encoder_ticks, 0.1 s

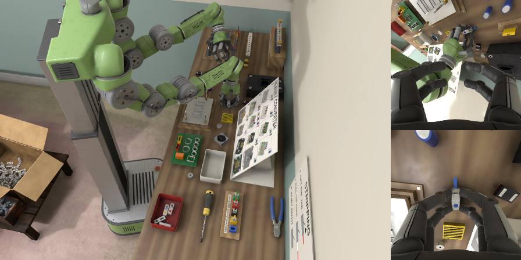R joints -30 40 25 27 36 -110 78, 584 96 854, 0 0 -100, 98 -21 0, 10, tips 19 -13 145, 18 13 146, -18 13 146, -18 -14 146. L joints 22 9 82 14 105 -140 -87, 577 197 1055, 12 -74 -66, 73 51 -45, 32, tips 18 24 131, 18 -24 131, -18 -24 131, -18 24 130. Torso joints 723. Base. Camera 223 -967 1990, 10 62 -78, 99 -16 0
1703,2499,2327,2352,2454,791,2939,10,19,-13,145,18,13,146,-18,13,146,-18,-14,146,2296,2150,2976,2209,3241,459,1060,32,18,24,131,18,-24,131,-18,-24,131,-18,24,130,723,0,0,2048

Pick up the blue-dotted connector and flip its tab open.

1707,2485,2357,2355,2477,765,2948,0,18,10,133,18,-20,126,-18,-20,126,-18,19,126,2296,2149,2977,2209,3241,458,1061,33,18,24,131,18,-24,130,-18,-24,131,-18,23,131,723,0,0,2048
